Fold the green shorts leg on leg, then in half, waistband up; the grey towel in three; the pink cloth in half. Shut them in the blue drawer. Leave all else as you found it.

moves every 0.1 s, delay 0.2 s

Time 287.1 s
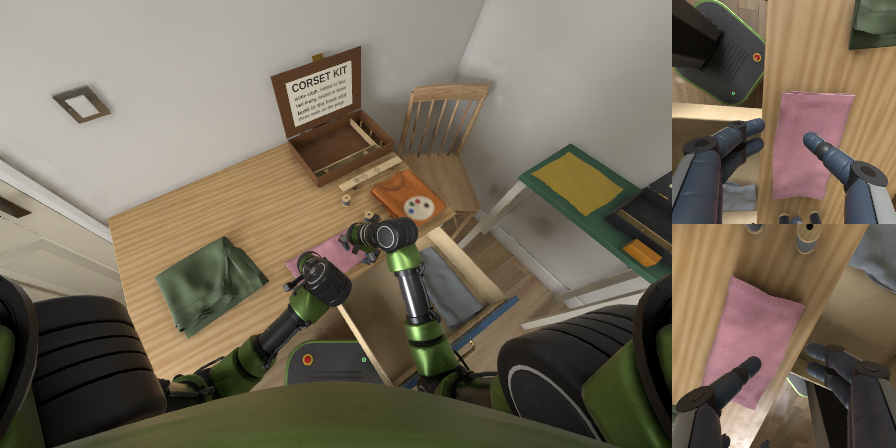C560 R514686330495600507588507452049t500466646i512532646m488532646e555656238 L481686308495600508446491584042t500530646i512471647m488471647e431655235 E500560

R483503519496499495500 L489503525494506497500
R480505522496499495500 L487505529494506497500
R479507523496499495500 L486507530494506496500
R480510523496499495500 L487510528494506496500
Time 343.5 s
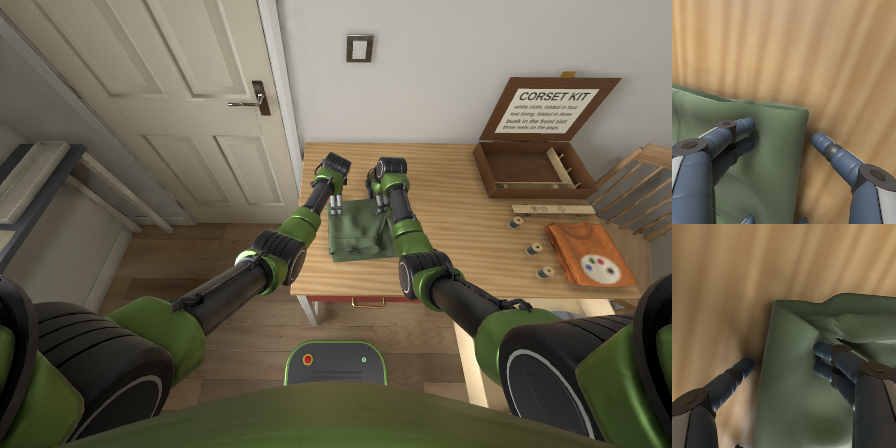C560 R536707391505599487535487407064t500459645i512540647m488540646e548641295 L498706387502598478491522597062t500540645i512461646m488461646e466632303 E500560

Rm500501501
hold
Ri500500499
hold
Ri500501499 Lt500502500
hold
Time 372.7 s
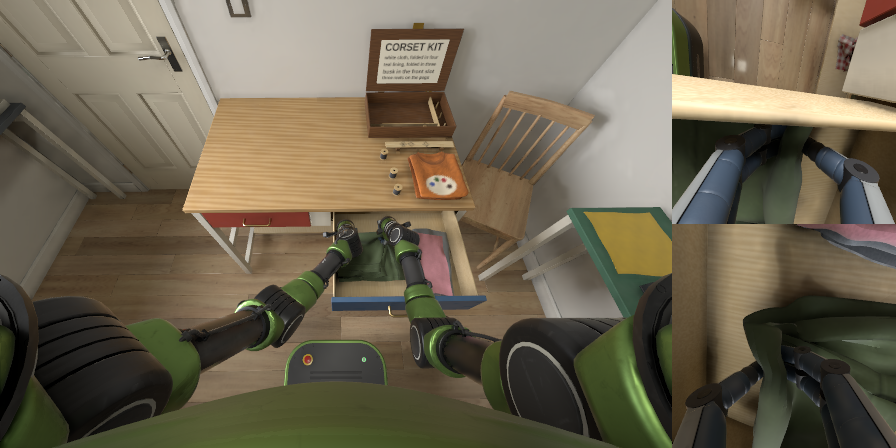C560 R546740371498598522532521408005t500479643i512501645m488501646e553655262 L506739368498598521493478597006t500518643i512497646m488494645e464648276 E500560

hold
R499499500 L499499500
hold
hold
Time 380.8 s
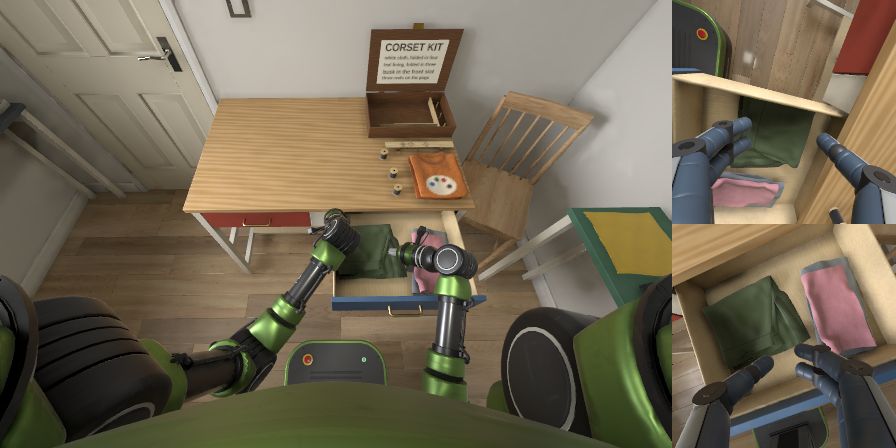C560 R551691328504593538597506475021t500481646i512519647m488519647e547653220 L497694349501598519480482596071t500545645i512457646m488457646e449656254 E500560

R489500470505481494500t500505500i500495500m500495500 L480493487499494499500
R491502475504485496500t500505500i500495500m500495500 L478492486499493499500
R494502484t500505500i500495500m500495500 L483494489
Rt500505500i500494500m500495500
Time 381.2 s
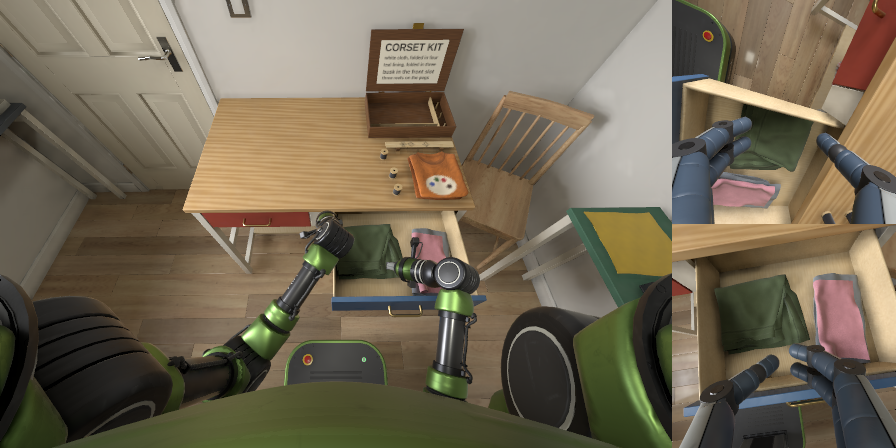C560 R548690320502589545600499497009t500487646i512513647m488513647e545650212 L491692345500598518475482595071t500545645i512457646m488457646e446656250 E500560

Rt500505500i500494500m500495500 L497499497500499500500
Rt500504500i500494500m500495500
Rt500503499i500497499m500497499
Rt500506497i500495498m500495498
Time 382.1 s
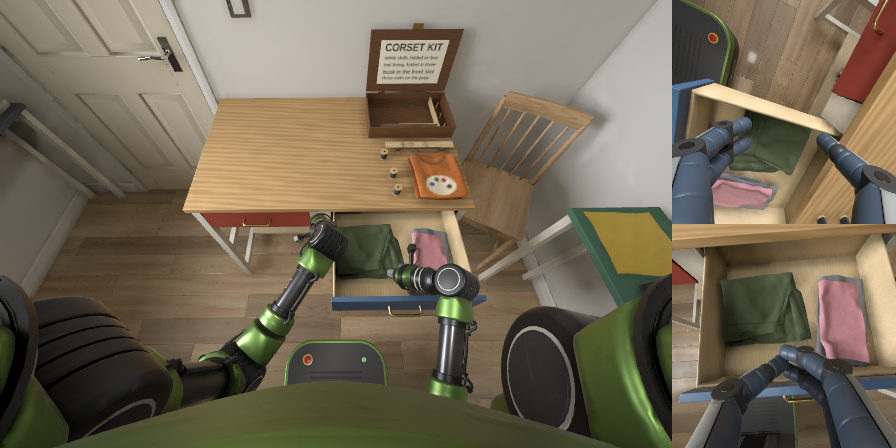C560 R547690317501589546600497503000t500497644i512504646m488504646e544649208 L488691343500598518471483594071t500545645i512457646m488457646e444657247 E500560

R492502493505483490500 L490499493500496500500
R491503493504483490500t500501499 L490499493500496500500
R490504492504483490500 L490500492500496499500
R490505491504483491500 L489500492500496499500
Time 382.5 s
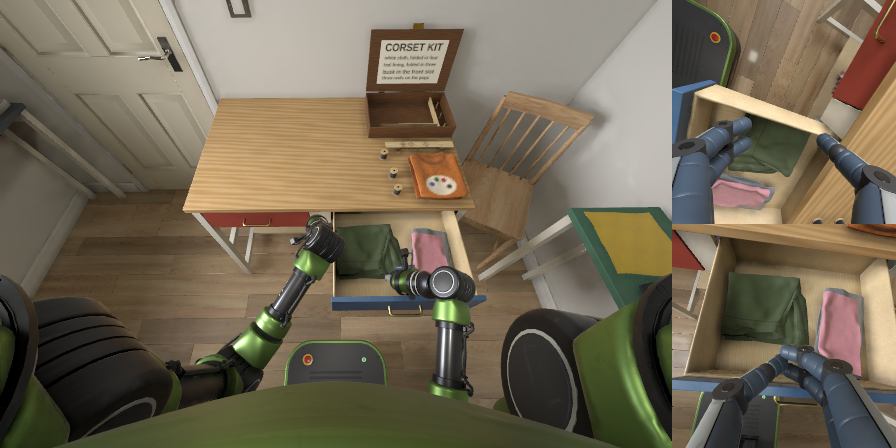C560 R545691315502586551597486519000t500496645i512505647m488505646e546648206 L485691341500598518467483593071t500545645i512457646m488457646e443657245 E500560

R489505489503482491500t500502499i500498499 L489499492500496499500
R489507487502482490500m500498499 L488499491499495499500
R489508484501482489500 L487499490499495499500
R489512478500483488500t500503499 L485499489500494499500
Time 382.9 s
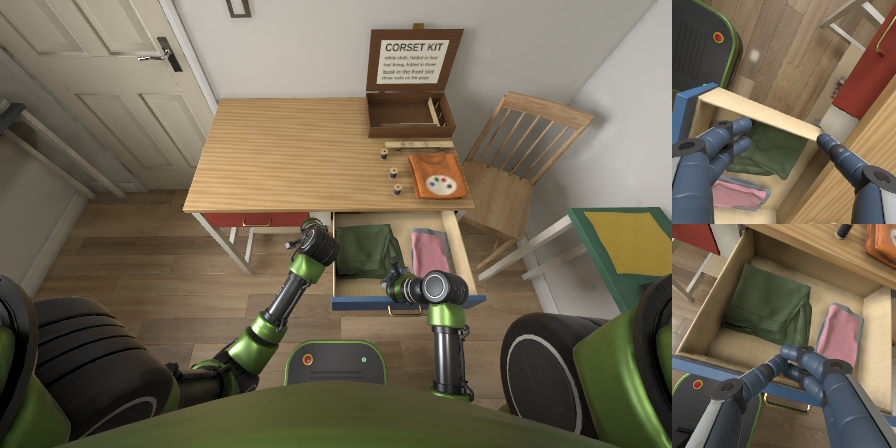C560 R542693313501583555589475537000t500495645i512505647m488505646e549647203 L482691339500598518463484591071t500545645i512457646m488457646e441657243 E500560

R490514473498484488500i500498499 L484499487500494499500
R491517469498485487500 L483499486500493499500
R493518467498485486500t500502499 L483498486500493499500
R495519467500485486500 L483498487500493499500
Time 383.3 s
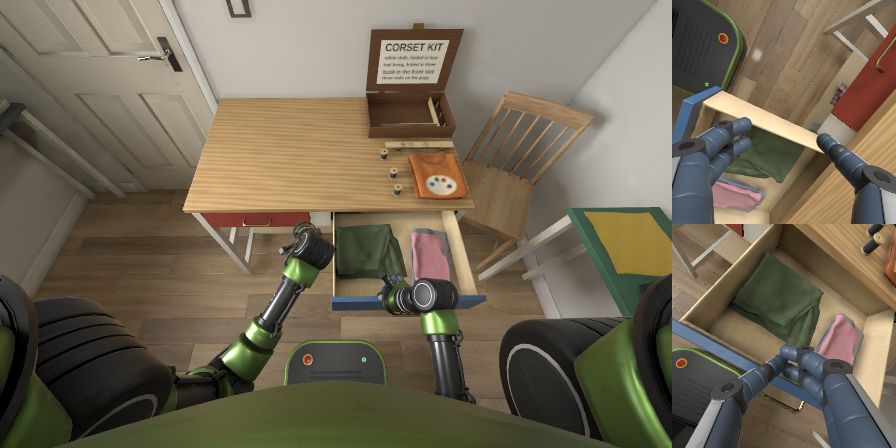C560 R538697306501583556576463554000t500496645i512504646m488504646e555645199 L477691335501599517457485589071t500545645i512457646m488457646e439656239 E500560

R497519469501485487500 L484498487499493499500
R499518471503485488500 L484498487499494499500
R501516475505484488500 L485498487500494499500
R501514480507484489500 L486498487500494500500
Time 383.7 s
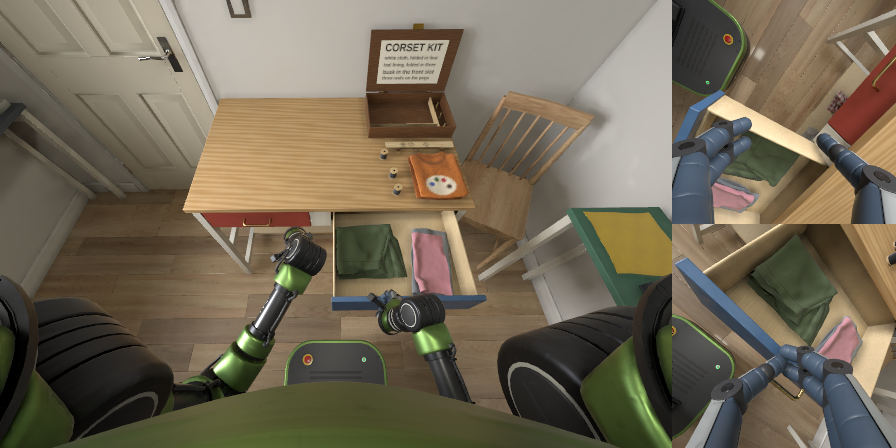C560 R536703296504583555558453566000t500496645i512504646m488505646e567640194 L471690331501599517449486585071t500545645i512457646m488457646e436656235 E500560

R501512484508484490500 L486497487500494500500
R500511489508484491500 L486497488500494499500
R498510494509484491500 L486497488500493499500
R497514498509484491500 L485497487500493499500
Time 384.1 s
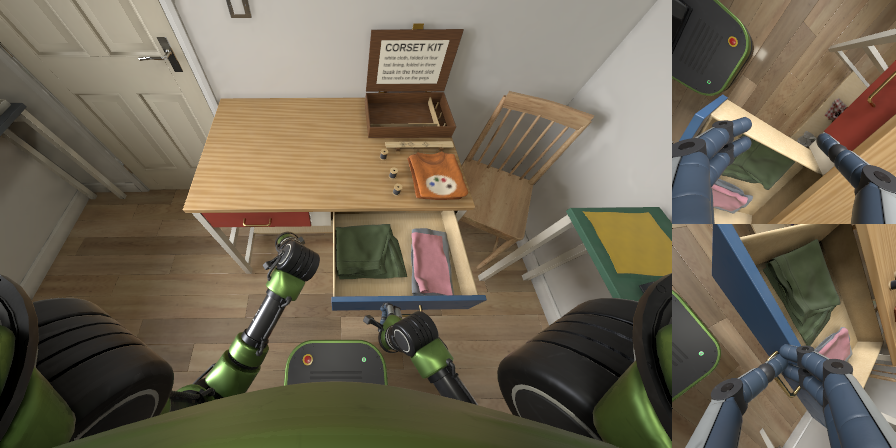C560 R536708289505579561541443571000t500496645i512504646m488505646e582636193 L467690327500599517444486582071t500545645i512457646m488457646e434655230 E500560

R496523500510485491500 L484496485500492499500
R497535501509487490500 L483496484500492499500
R499546501507489490500 L483495484500492499500
R499548501506492490500 L485496486500493499500
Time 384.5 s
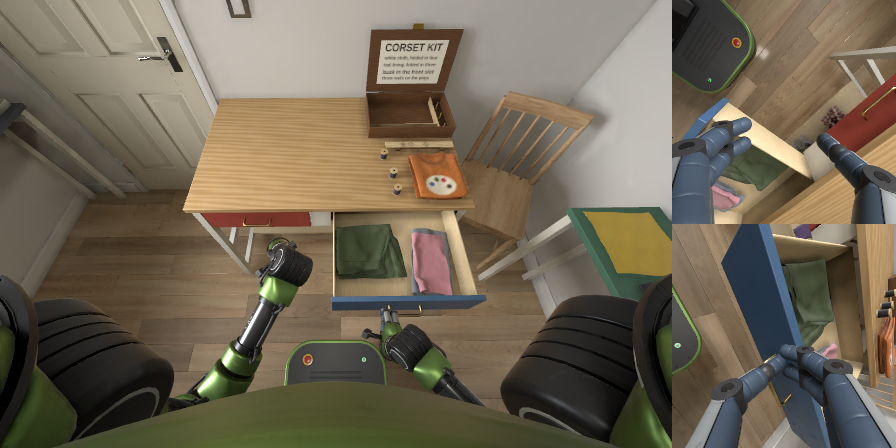C560 R535713287500571570518431570000t500496645i512504646m488505646e593634199 L461689323500599517437487576071t500545645i512457646m488457646e432654226 E500560

R498542502504494492500 L488496489500495500500
R497530501503496495500 L492497492500496500500
R498516501
hold
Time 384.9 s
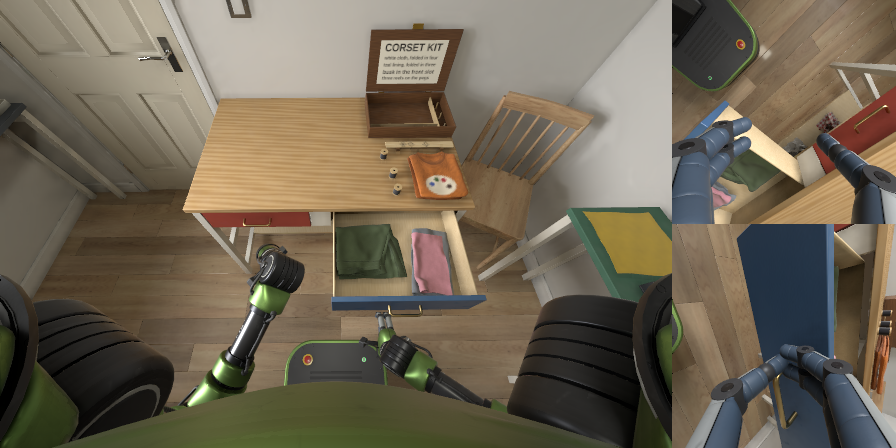C560 R535728288500565576502424565000t500496645i512504646m488505646e597639212 L456687318500598517430488571071t500545645i512457646m488457646e430653221 E500560

L499500499
hold
hold
hold
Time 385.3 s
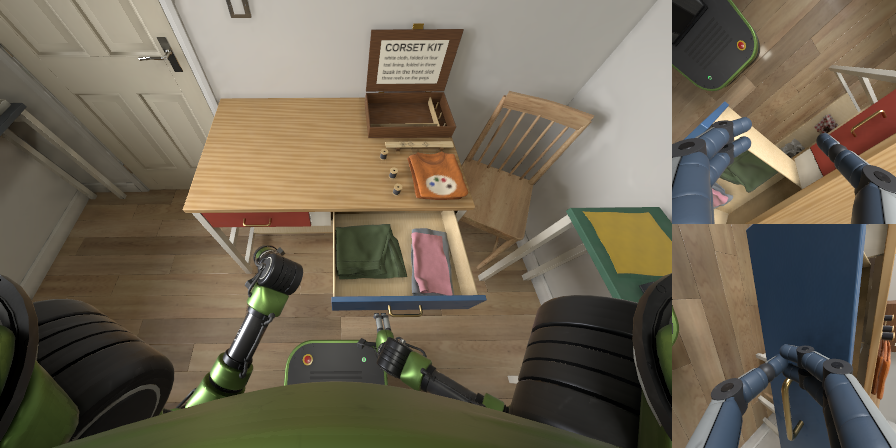C560 R535732288500564576500424564000t500496645i512504646m488505646e596640215 L455687317500599517429488569071t500545645i512457646m488457646e429652220 E500560

hold
R500500500
L500500500
hold
hold
hold
hold
L499500500
R500500500
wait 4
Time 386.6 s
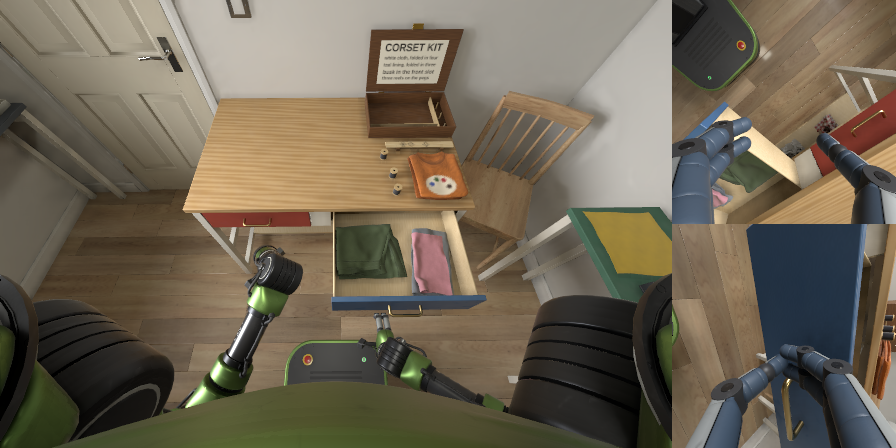C560 R535732289500565576500424565000t500496645i512504646m488505646e596640214 L455687317500599517429488569071t500545645i512457646m488457646e430652220 E500560

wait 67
R499503504
R499506508
R499508511
R499508512
R500507512
R500506512
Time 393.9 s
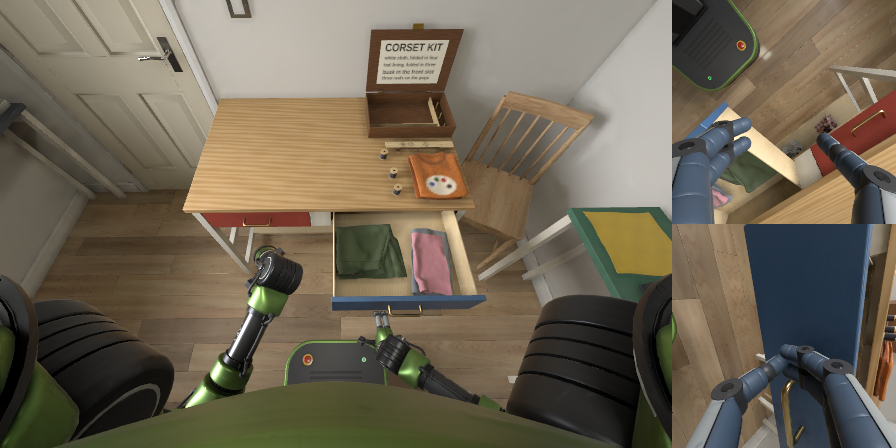C560 R534734291500564576500424564000t500496645i512504646m488505646e593641212 L455687317500599517429488569071t500545645i512457646m488457646e430652220 E500560

R500505511501500500500
R500503511
R500501511
R500500511501500500500
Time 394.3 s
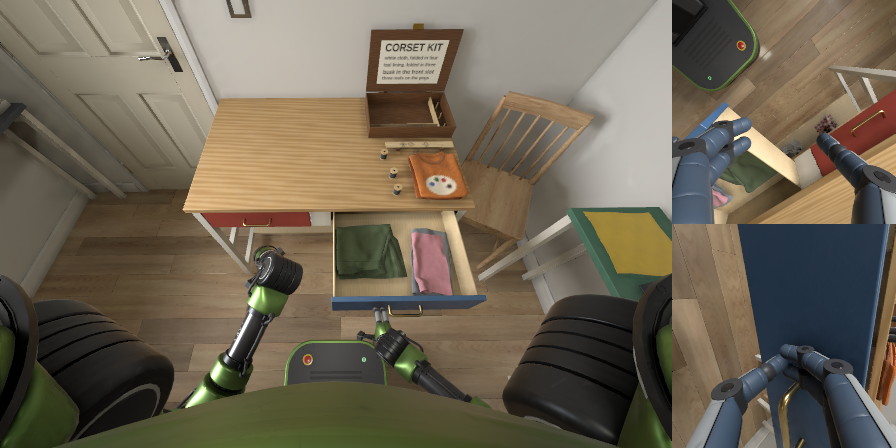C560 R535736295500564577500423564000t500496645i512504646m488505646e586643210 L455687317500599517429488569071t500545645i512457646m488457646e430652220 E500560

R499500513502500500500
R499500515t500503499
R499500518502500500500
R500500521502500500500
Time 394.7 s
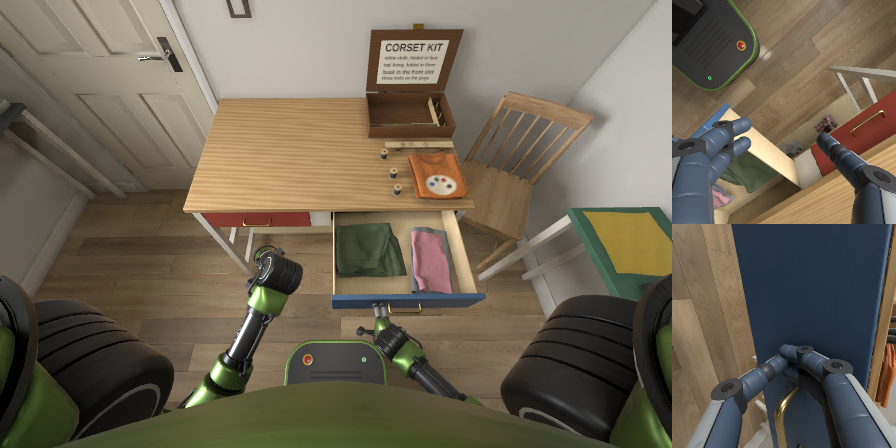C560 R535736299500563577500423563000t500495645i512504646m488504646e582644209 L455687317500599517429488569071t500545645i512457646m488457646e430652220 E500560

R500500523502500500500
R499500525503500500500 L500500500
R499500526503500500500t500502499
R499500527503500500500
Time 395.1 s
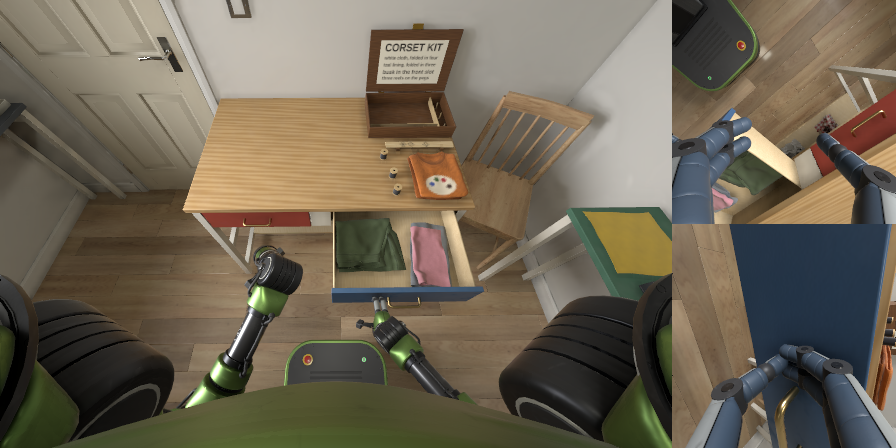C560 R535737304499562579500421562000t500496645i512504646m488504646e577646209 L455687317500599517429488569071t500545645i512457646m488457646e430652220 E500560

R500499529503500500500
R500499530503500500500t500503499
R499499530503500500500
R499500530503500500500
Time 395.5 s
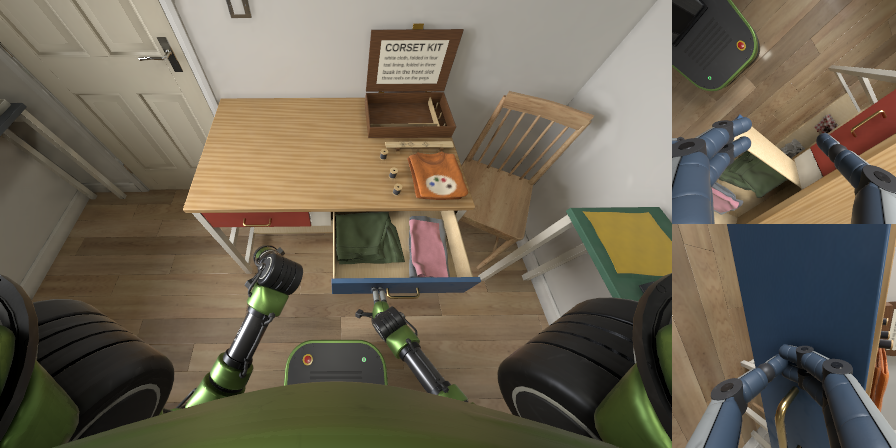C560 R534737314499559581500419559000t500495645i512503646m488504646e570649212 L455687317500599517429488569071t500545645i512457646m488457646e430652220 E500560

R499500530503500500500
R500500530503500500500
R500500530504500500500
R500500530504500500500
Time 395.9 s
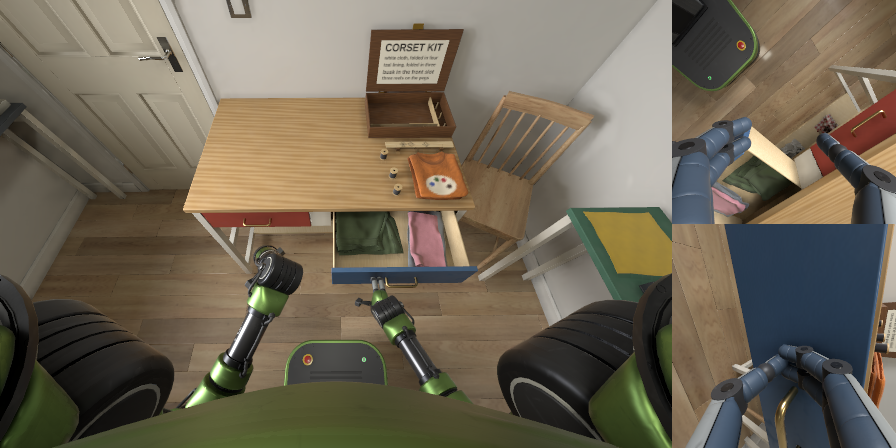C560 R534737324499556583500417556000t500495645i512503646m488503646e565652217 L455687317500599517429488569071t500545645i512457646m488457646e430652220 E500560

R499500530
R500500529503500500500
R500499530503500500500
R500500529504500500500
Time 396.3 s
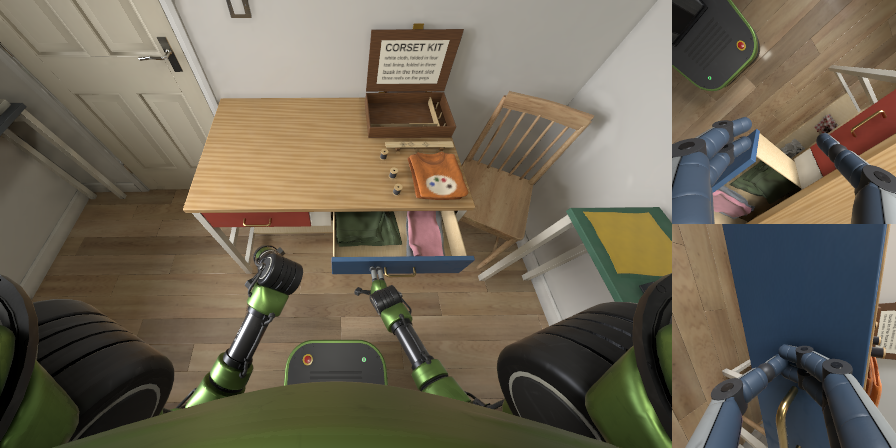C560 R534737334499552585500415552000t500495645i512503646m488503646e561654223 L455687317500599517429488569071t500545645i512457646m488457646e430652220 E500560

R500500530
R499500529503500500500
R500499530503500500500
R500500529503500500500
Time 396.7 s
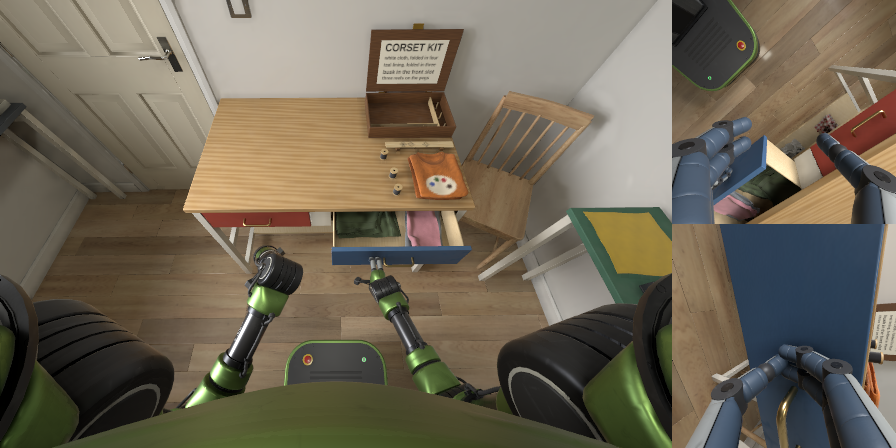C560 R534737344499549587500413549000t500495645i512503646m488503646e557655230 L455687317500599517429488569071t500545645i512457646m488457646e430652220 E500560

R500499529504501500500
R499500528
R500500527503500500500
R500499526503500500500
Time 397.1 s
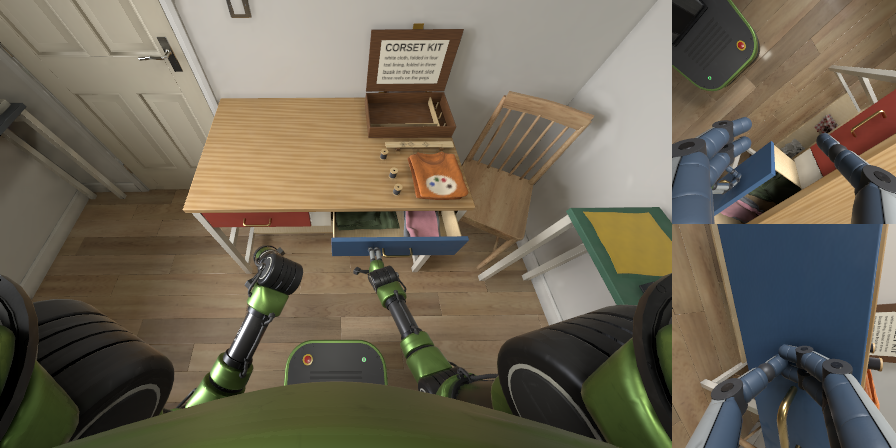C560 R534737352499546589500411546000t500495645i512503646m488503646e555656238 L455687317500599517429488569071t500545645i512457646m488457646e430652220 E500560

R500499525503500500500
R500499523
R500499522502500500500
R500500520502500500500
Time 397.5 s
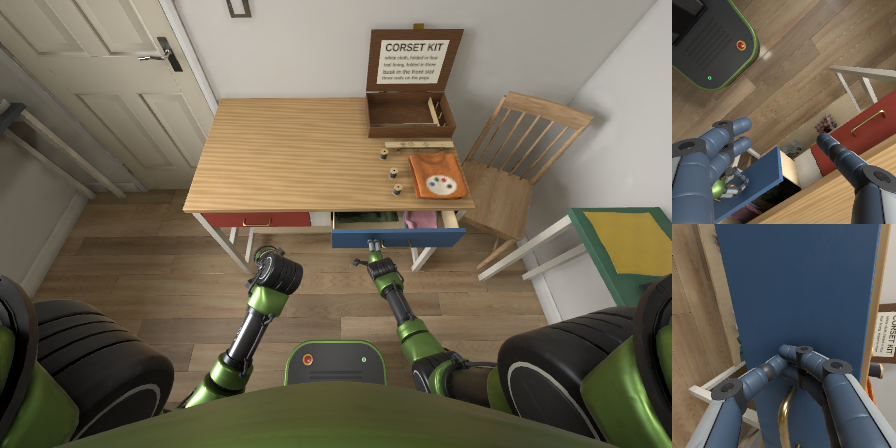C560 R534737362499543591500409543000t500495645i512503646m488503646e553657245 L455687317500599517429488569071t500545645i512457646m488457646e430652220 E500560

R500500518502500500500
R500500517502500500500
R500499515502500500500
R500499514
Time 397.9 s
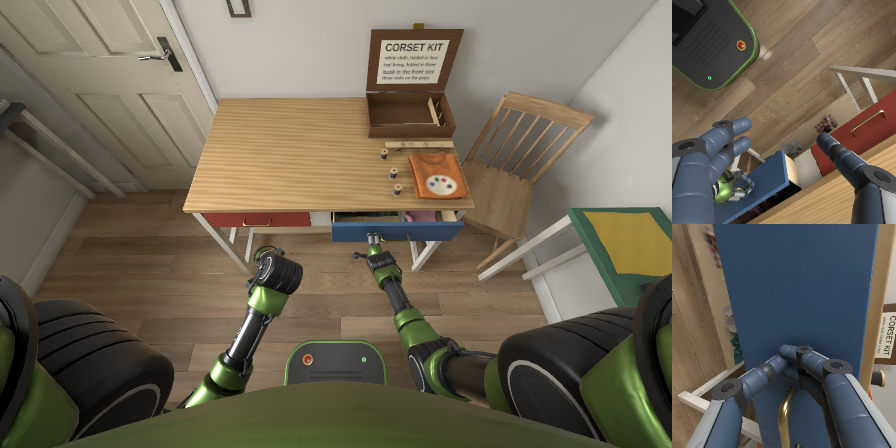C560 R534737370499540592500408540000t500495645i512503646m488504646e551656252 L455687317500599517429488569071t500545645i512457646m488457646e430652220 E500560

R500499512501500500500
R500499511501500500500
R500499509
R500499508501500500500
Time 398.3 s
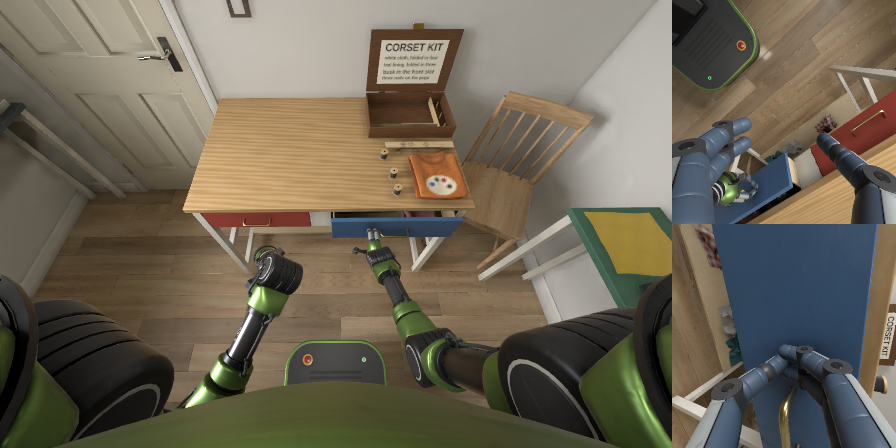C560 R534737374499539592500408539000t500495645i512503646m488504646e550656257 L455687317500599517429488569071t500545645i512457646m488457646e430652220 E500560

R500499507
R500499506
R500500504
Rt500502499
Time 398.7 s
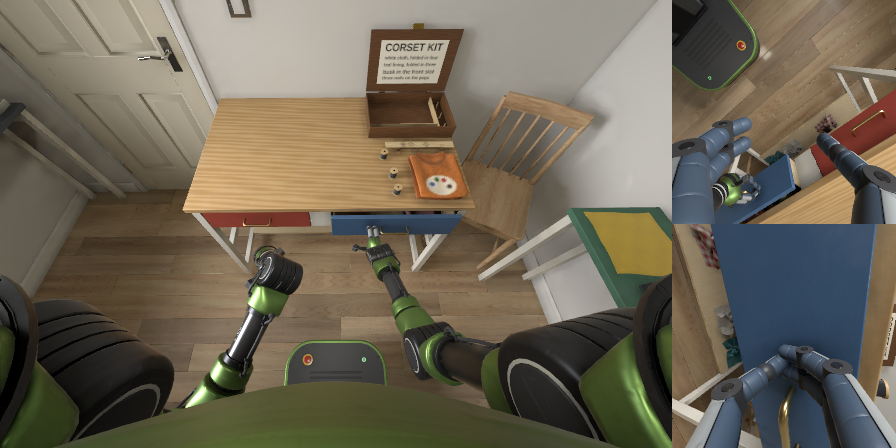C560 R534736377499538593500407538000t500495645i512503646m488504646e550655260 L455687317500599517429488569071t500545645i512457646m488457646e430652220 E500560

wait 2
Ri500499500
Rt500503499
hold
R500499502
R500499505
R500499507t500502499
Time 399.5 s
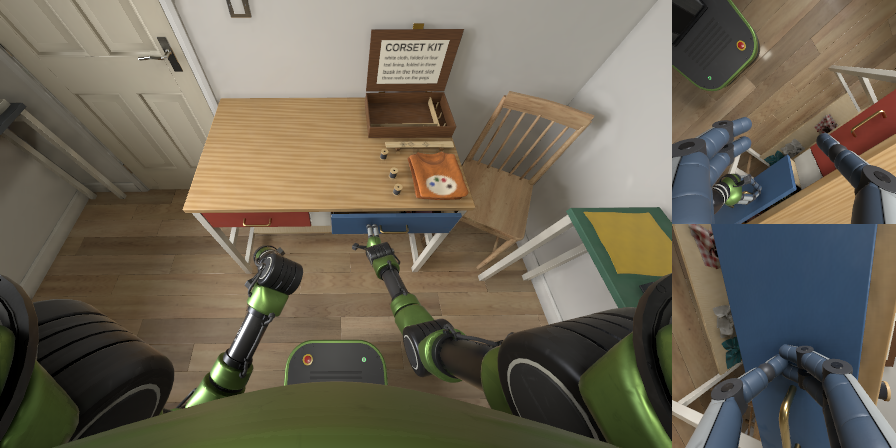C560 R534737378499538593500407538000t500495645i512504646m488504646e549655261 L455687317500599517429488569071t500545645i512457646m488457646e430652220 E500560

R500499508m500499500
R500499507
R500499507
R500499507
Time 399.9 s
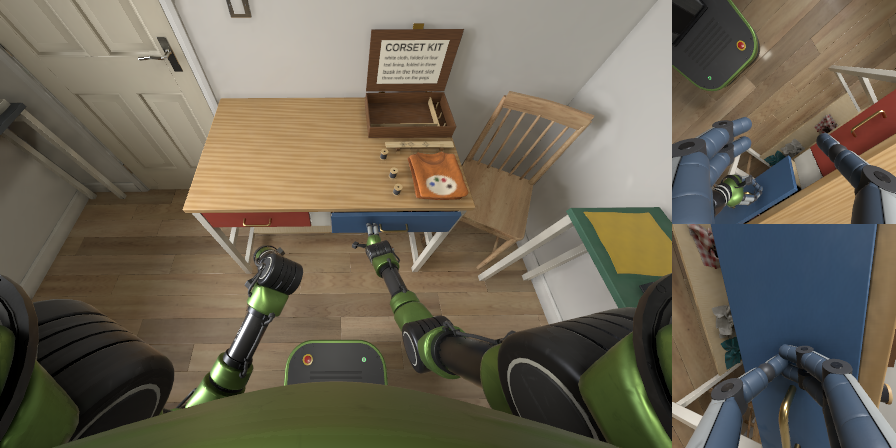C560 R534737380499538593500407538000t500495645i512503646m488504646e549655263 L455687317500599517429488569071t500545645i512457646m488457646e430652220 E500560

R500499507
R500499508
R500499508t500502499
R500499508
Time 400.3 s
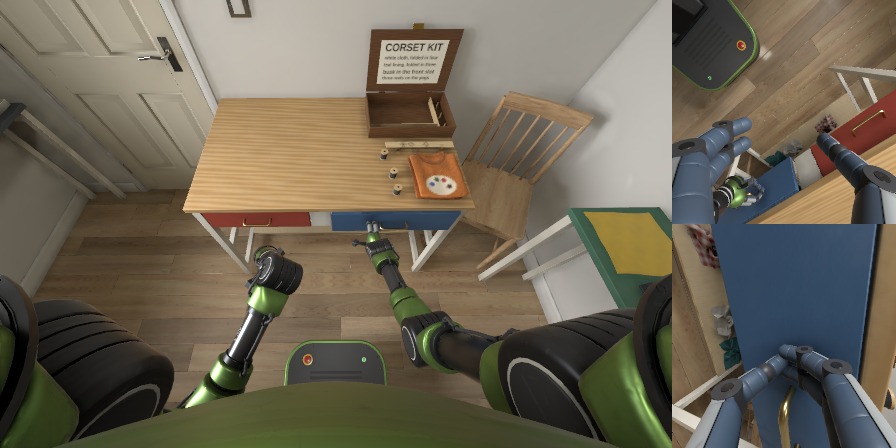C560 R534736382499538593500407538000t500495645i512503646m488504646e549654265 L455687317500599517429488569071t500545645i512457646m488457646e430652220 E500560

R500499507
R500499506
R500500505
R500500504
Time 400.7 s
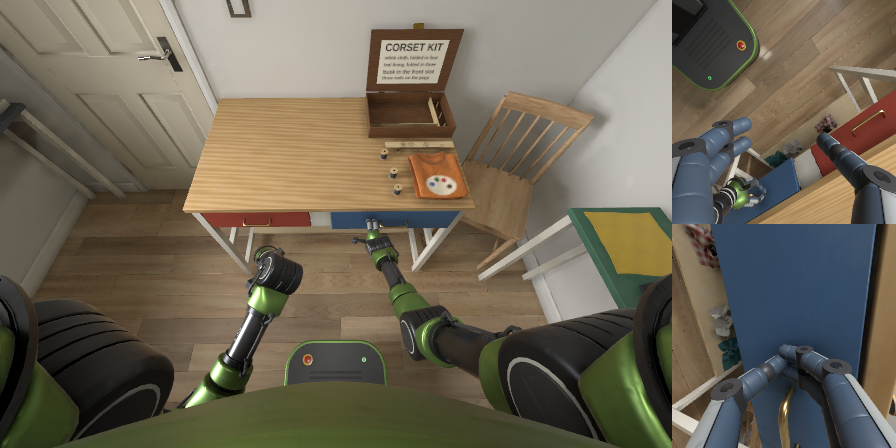C560 R534736385499538593500407538000t500495645i512503646m488503646e548653268 L455687317500599517429488569071t500545645i512457646m488457646e430652220 E500560

R500499504
R500499504t500503499
R500499504
R500500504
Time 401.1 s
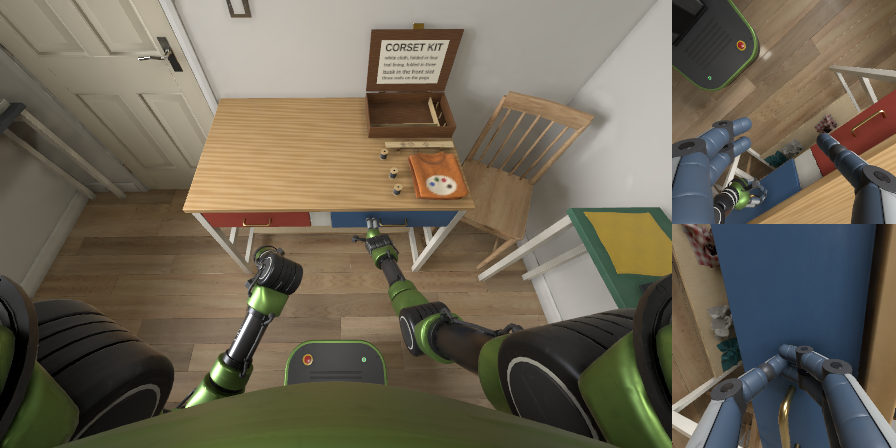C560 R534736387499538593500407538000t500495645i512503646m488503646e548653270 L455687317500599517429488569071t500545645i512457646m488457646e430652220 E500560

R500500504
R500499503
R500499503
R500499504
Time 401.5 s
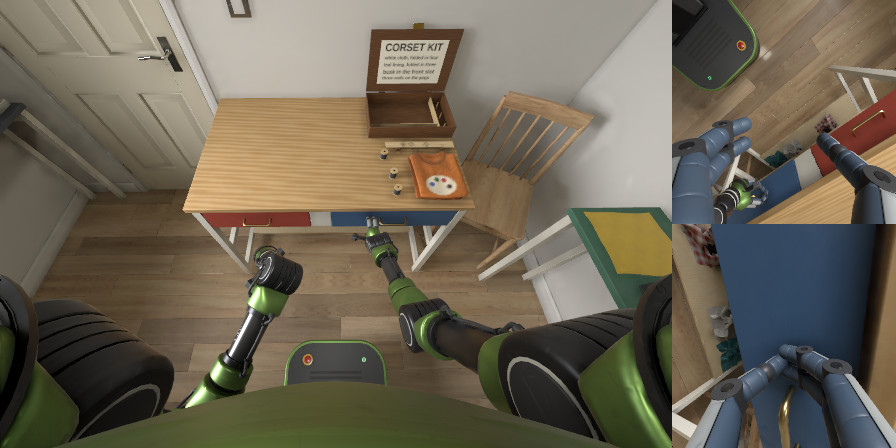C560 R534737388499538593500407538000t500495645i512503646m488504646e548652272 L455687317500599517429488569071t500545645i512457646m488457646e430652220 E500560

R500499505
Rt500502499
hold
Ri500501500
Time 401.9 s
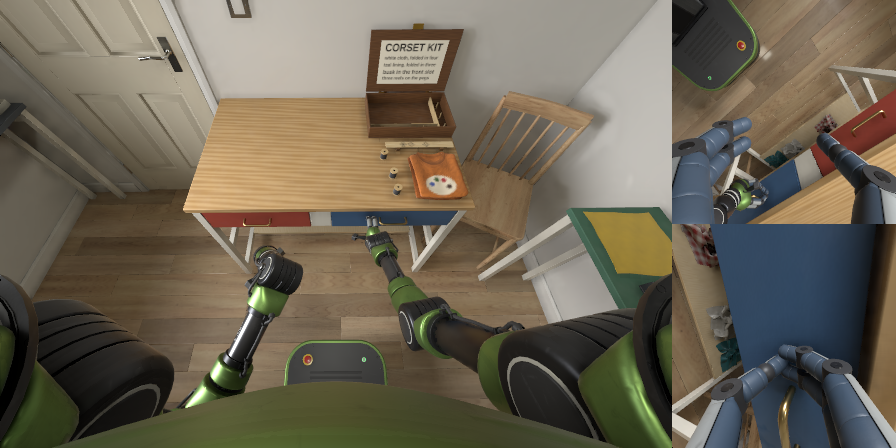C560 R534736389499538593500407538000t500495645i512503646m488503646e548652273 L455687317500599517429488569071t500545645i512457646m488457646e430652220 E500560

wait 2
R500500497t500497502i500507503m500506503
R500499489t500471507i500530508m500526507
R500499478499500500500t500447505i500556506m500550507
R500497468498500500500t500438499i500563501m500558502
R500494464498500500500t500455494i500559494m500553496
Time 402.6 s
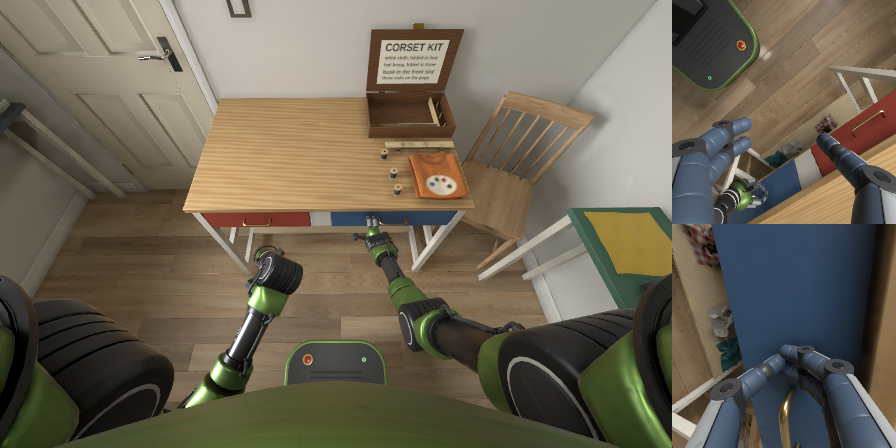C560 R534737388499538593500407538001t500489648i512507647m488507647e548653271 L455687317500599517429488569071t500545645i512457646m488457646e430652220 E500560

R501495461497500500500t500475493i500548485m500542489
R501496459496500500500i500517493m500519494
R501495459495500500500i500501499m500506498
R501492460495500500500t500499500i500493504m500498501
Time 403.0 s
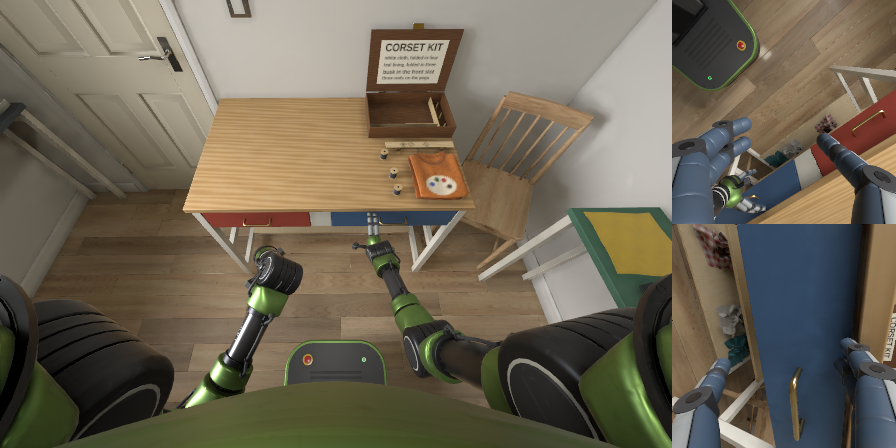C560 R534736376499541591500409541126t500428647i512574647m488569649e550655258 L455687317500599517429488569071t500545645i512457646m488457646e430652220 E500560

R501489460494501500500i500494503
R502486462494501500500
R503483463493500500500
R503480465493500500500
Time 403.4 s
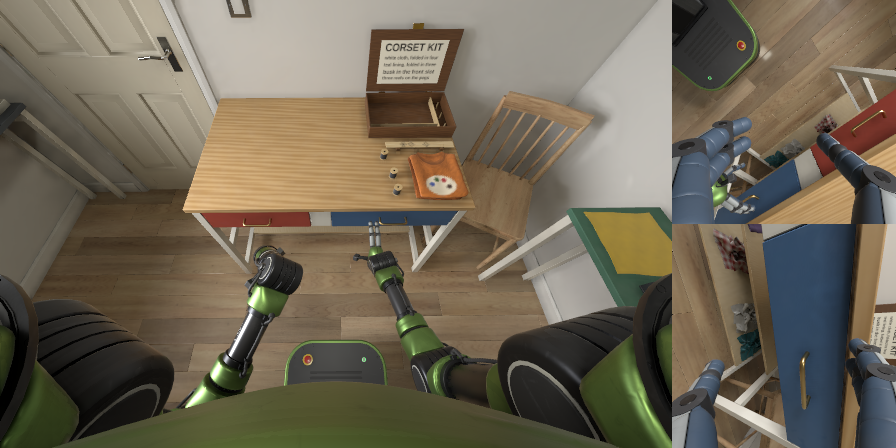C560 R534734363500546589500411546126t500425645i512576646m488575646e553657245 L455687317500599517429488569071t500545645i512457646m488457646e430652220 E500560

R504478466492500500500
R504475468492500500500
R505474469491500500500
R505472471491500500500
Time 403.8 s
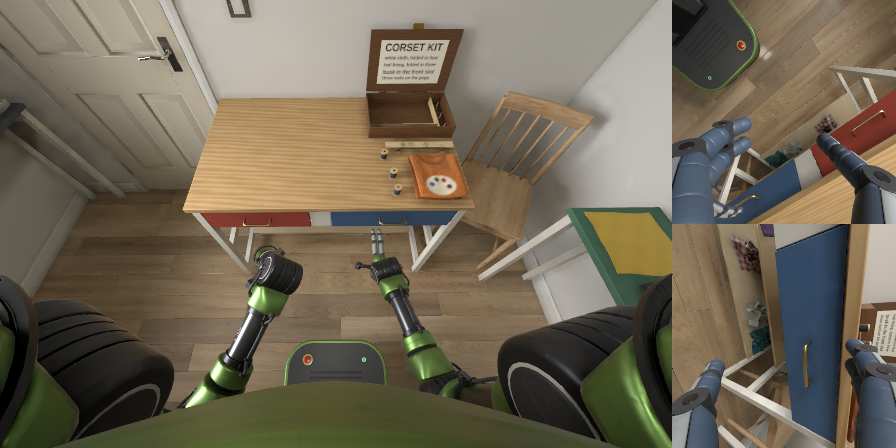C560 R535728351500554584500416554126t500425646i512574647m488575646e556656234 L455687317500599517429488569071t500545645i512457646m488457646e430652220 E500560

R505471472490500500500
R505470474490500500500
R505469475490500500500
R506468476490500500500
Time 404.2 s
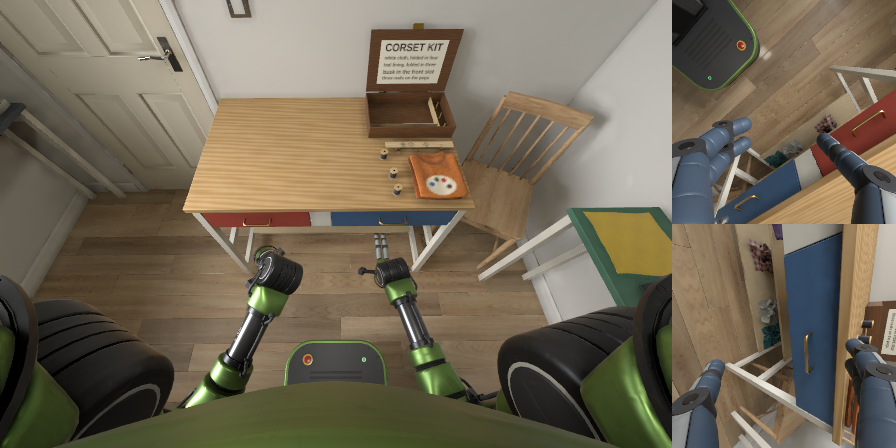C560 R537719340500563578500422563126t500425646i512574647m488575646e558655226 L455687317500599517429488569071t500545645i512457646m488457646e430652220 E500560

R506468478490500500500
R505472482491500500500
R504478486493500500500
R502486492
